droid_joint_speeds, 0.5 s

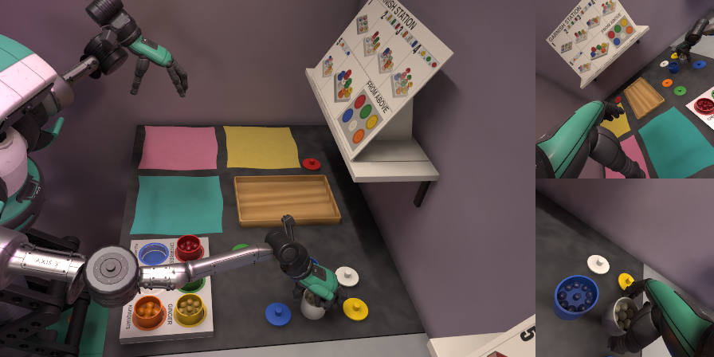R joints 93 16 -71 35 -126 58 -150, 790 -208 821, 0 0 -100, 99 -14 0, 75, tips 15 3 125, 24 93 126, 6 93 126, -10 40 66, -21 39 59. L joints 113 57 -46 121 87 -115 59, 417 202 1138, 0 1 -100, -100 -1 0, 96, tips 15 12 123, 21 -106 124, 4 -106 125, -13 -107 122, -28 -104 102. Torso joints 158. Base. Camera 522 -800 1694, 15 76 -64, 99 -12 10

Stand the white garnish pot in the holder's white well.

[0.00, 0.00, 0.00, 0.00, 0.00, 0.00, 0.00, 0.31, 0.000, 0.009, 0.000, 0.000, -0.007, -0.001, 0.000, -0.011, -0.001, 0.000, 0.000, 0.000, 0.000, 0.000, 0.000, 0.00, 0.00, 0.00, 0.00, 0.00, 0.00, 0.00, 0.00, 0.000, 0.000, 0.000, 0.000, 0.000, 0.000, 0.000, 0.000, 0.000, 0.000, 0.000, 0.000, 0.000, 0.000, 0.000, 0.000, 0.000, 0.000, 0.000]
